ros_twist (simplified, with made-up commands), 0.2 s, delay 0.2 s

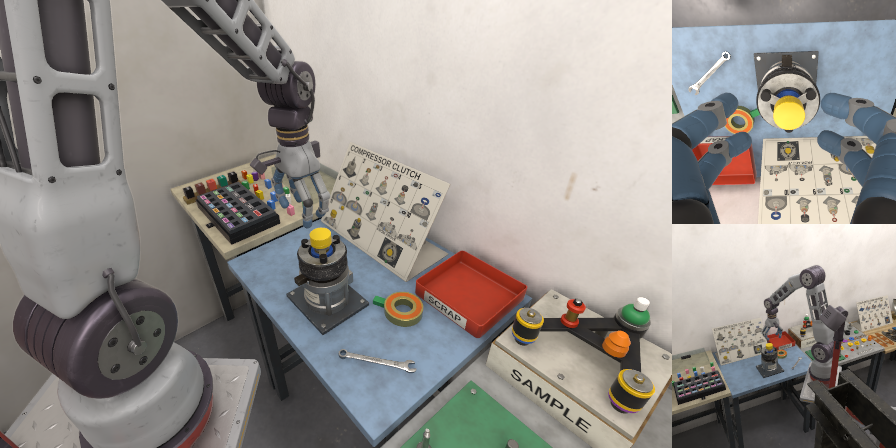R 621 -176 311, 0 1 -100, 76 66 0, 69, tips 18 -47 147, 18 38 140, -18 38 140, -18 -39 141. Base. Camera -16 -313 709, 82 9 -56, 7 -100 -6

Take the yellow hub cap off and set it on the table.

twist: {linear: {x: 0.045, y: -0.042, z: -0.045}, angular: {x: 0.00, y: 0.00, z: 0.00}}
gripper: {position: 0.052}
thumb: {thumb_x: 0.000, thumb_y: 0.014, thumb_z: -0.015}
index: {index_x: 0.000, index_y: -0.010, index_z: -0.010}
middle: {middle_x: 0.000, middle_y: -0.010, middle_z: -0.010}
ring: {ring_x: 0.000, ring_y: 0.013, ring_z: -0.014}
cmd_vel: {linear: {x: 0.000, y: 0.000}, angular: {z: 0.00}}
